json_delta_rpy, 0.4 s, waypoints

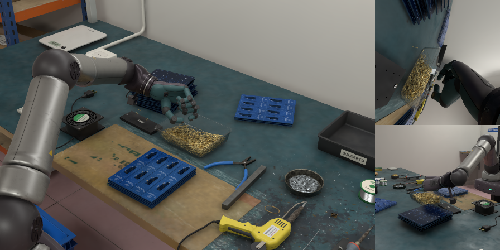R 653 88 61, -31 -84 -44, 94 -35 0, 4, tips 18 33 107, 18 61 108, 6 43 74, -10 40 66, -21 39 60. Base. Camera -263 -746 821, 63 57 -53, 67 -74 -1

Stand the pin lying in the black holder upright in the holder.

{"arm": {"position": {"x": 14.8, "y": 76.1, "z": 1.8}, "rotation": {"roll": 5.2, "pitch": -4.3, "yaw": -3.7}, "thumb": {"thumb_x": -0.5, "thumb_y": -0.2, "thumb_z": 0.5}, "index": {"index_x": -0.1, "index_y": 0.6, "index_z": 0.0}, "middle": {"middle_x": -0.8, "middle_y": -0.1, "middle_z": 0.0}, "ring": {"ring_x": 0.0, "ring_y": 0.0, "ring_z": 0.2}, "little": {"little_x": -0.2, "little_y": 0.1, "little_z": -0.6}}, "base": {"forward": -0.2, "left": 0.0, "turn_left": 0.0}}
